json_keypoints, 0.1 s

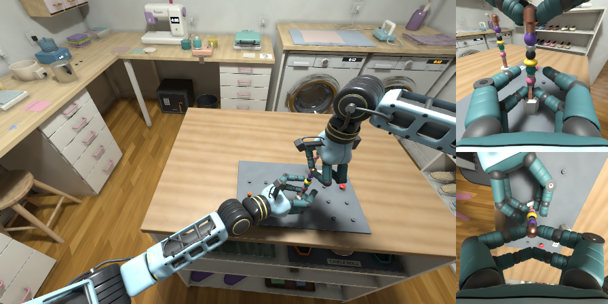R 472 -200 150, 0 0 -100, 98 19 0, 9, tips 19 -13 107, 19 13 108, -19 5 106, -19 -5 106. L 466 -180 82, 50 -86 -11, -87 -50 0, 32, tips 19 24 131, 19 -24 131, -19 -13 129, -19 9 128. Base. Camera 135 6 561, 69 6 -72, 9 -100 0
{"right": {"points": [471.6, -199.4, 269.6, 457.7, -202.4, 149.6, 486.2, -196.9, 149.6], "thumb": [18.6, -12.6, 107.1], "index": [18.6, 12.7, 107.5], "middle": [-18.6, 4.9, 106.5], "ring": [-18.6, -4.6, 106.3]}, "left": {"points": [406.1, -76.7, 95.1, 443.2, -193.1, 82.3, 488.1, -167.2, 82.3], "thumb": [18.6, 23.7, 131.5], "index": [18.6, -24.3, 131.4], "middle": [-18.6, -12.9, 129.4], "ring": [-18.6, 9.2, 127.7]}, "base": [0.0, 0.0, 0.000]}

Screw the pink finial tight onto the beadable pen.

{"right": {"points": [466.8, -199.7, 270.9, 457.0, -199.6, 150.9, 477.0, -200.3, 150.9], "thumb": [18.6, -1.4, 98.3], "index": [18.6, -4.8, 92.5], "middle": [-18.6, -9.9, 92.9], "ring": [-18.6, 10.2, 92.7]}, "left": {"points": [405.9, -76.9, 95.1, 442.9, -193.2, 82.3, 487.8, -167.5, 82.3], "thumb": [18.6, 23.7, 131.0], "index": [18.6, -23.9, 131.3], "middle": [-18.6, 2.2, 122.5], "ring": [-18.6, -4.0, 121.0]}}
